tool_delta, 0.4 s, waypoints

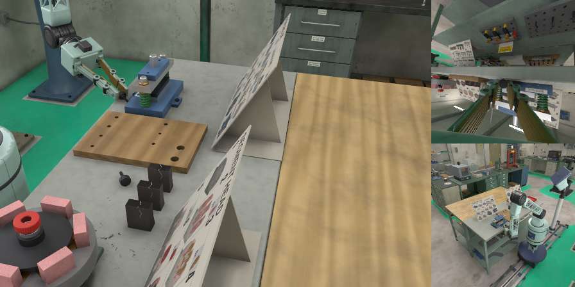R -303 640 1249, 70 30 -65, 68 0 73, 25. Base. Camera 1515, 1 56 83, 100 -2 0

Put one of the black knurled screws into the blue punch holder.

R386503483503517502490
